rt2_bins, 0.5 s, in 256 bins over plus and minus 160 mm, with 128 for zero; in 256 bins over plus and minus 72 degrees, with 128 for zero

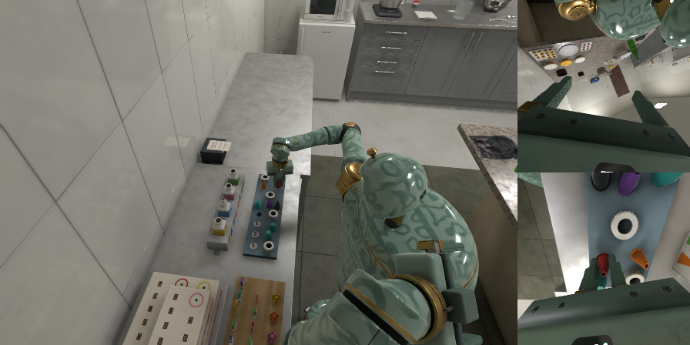R 292 -513 868, 1 0 -100, 100 2 1, 20. L 183 264 1436, -84 -25 -48, -5 -84 54, 110. Base. Camera 483 421 1846, -8 -72 -69, -99 11 0

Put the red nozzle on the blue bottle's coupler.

0 185 162 178 128 128 132 217 128 128 128 128 128 128 0 128 128 128
